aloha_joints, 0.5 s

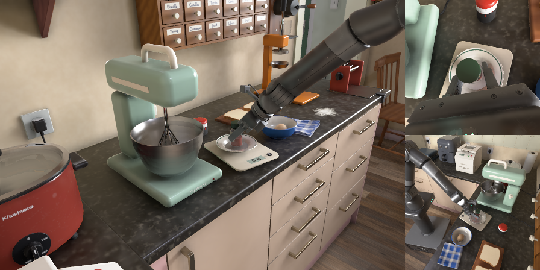R joints 4 23 -11 110 63 16 108, 701 -116 66, 66 2 -75, 4 -100 0, 43. Camera 275 722 510, 50 -75 -43, -84 -54 -4
[0.071, 0.394, -0.200, 1.919, 1.107, 0.279, 1.879, 0.39]

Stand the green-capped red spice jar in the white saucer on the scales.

[0.087, 0.400, -0.182, 1.924, 1.131, 0.271, 1.850, 0.56]
